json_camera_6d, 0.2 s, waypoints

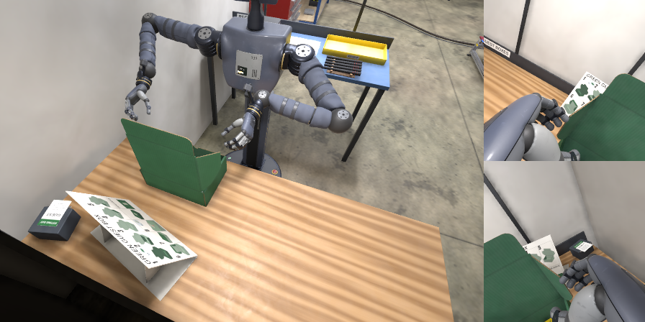R -424 -202 1019, 46 89 -9, -84 40 -36, 39, tips 15 22 124, 21 75 125, 4 76 125, -12 78 122, -27 80 109. L -61 -87 934, -85 48 21, -27 -74 62, 45, tips 15 -17 125, 21 -77 125, 4 -77 125, -12 -77 121, -27 -80 109. Base. Camera 962, 2 -65 -76
{"right": {"position": [-0.424, -0.202, 1.019], "rotation": [0.286, -0.243, -0.927, -0.843, 0.396, -0.364], "gripper": 0.039, "thumb": [0.015, 0.022, 0.124], "index": [0.021, 0.075, 0.125], "middle": [0.004, 0.076, 0.125], "ring": [-0.012, 0.078, 0.122], "little": [-0.027, 0.080, 0.109]}, "left": {"position": [-0.061, -0.087, 0.934], "rotation": [-0.450, -0.468, -0.760, -0.270, -0.740, 0.616], "gripper": 0.045, "thumb": [0.015, -0.017, 0.125], "index": [0.021, -0.077, 0.125], "middle": [0.004, -0.077, 0.125], "ring": [-0.012, -0.077, 0.121], "little": [-0.027, -0.080, 0.109]}, "base": [0.000, 0.000, 0.000]}

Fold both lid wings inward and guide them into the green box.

{"right": {"position": [-0.444, -0.198, 1.028], "rotation": [0.264, -0.233, -0.936, -0.870, 0.362, -0.336], "gripper": 0.045, "thumb": [0.015, 0.017, 0.124], "index": [0.021, 0.077, 0.125], "middle": [0.004, 0.077, 0.125], "ring": [-0.012, 0.078, 0.122], "little": [-0.027, 0.079, 0.109]}, "left": {"position": [-0.046, -0.071, 0.933], "rotation": [-0.442, -0.449, -0.776, -0.320, -0.729, 0.605], "gripper": 0.044, "thumb": [0.015, -0.017, 0.125], "index": [0.021, -0.076, 0.125], "middle": [0.004, -0.077, 0.125], "ring": [-0.012, -0.077, 0.121], "little": [-0.027, -0.080, 0.109]}, "base": [0.000, 0.000, 0.000]}
